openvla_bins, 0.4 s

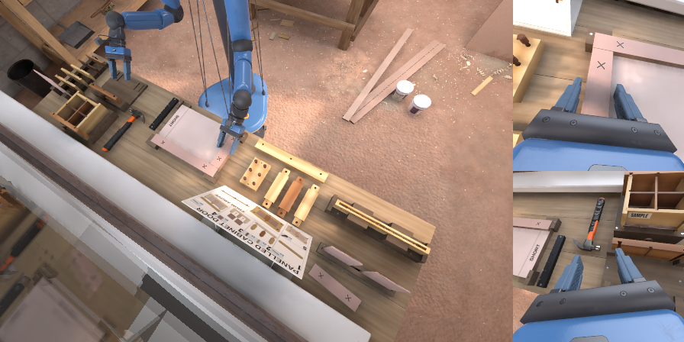R -634 -441 1083, -10 93 35, -98 -16 14, 60. L -136 -102 1035, -35 84 41, -85 -47 24, 60. Base. Camera 1739, -7 -35 -93

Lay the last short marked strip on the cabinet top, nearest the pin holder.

125 116 94 128 128 128 171 132 109 101 127 125 120 162 128 128 128
